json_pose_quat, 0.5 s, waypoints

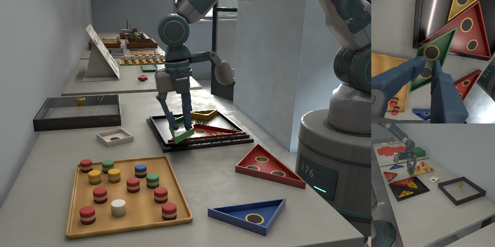R 500 -144 82, -11 4 -99, -97 23 12, 18. Base. Camera 854 653 394, -38 -86 -33, -91 41 0
{"arm": {"position": [0.500, -0.144, 0.082], "rotation": [0.032, 0.618, -0.784, -0.049], "gripper": 0.018}, "base": [0.000, 0.000, 0.000]}

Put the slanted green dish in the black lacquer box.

{"arm": {"position": [0.486, -0.262, 0.079], "rotation": [0.040, 0.649, -0.759, -0.044], "gripper": 0.022}}
